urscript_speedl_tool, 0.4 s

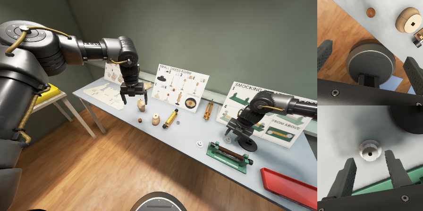R 446 588 338, 0 100 1, 72 0 -70, 45. L -133 409 454, 0 100 0, 100 0 -2, 110. Base. Camera 1398, 0 69 72, 100 0 0

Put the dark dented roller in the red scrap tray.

speedl(in_tool([-0.049, 0.015, -0.143, 0.00, 0.00, 1.16]), a=5) # right
rq_move(150) # right
speedl(in_tool([0.000, 0.000, 0.000, 0.00, 0.00, 0.00]), a=5) # left
rq_move(0) # left
set_base([0.000, 0.000, 0.000])
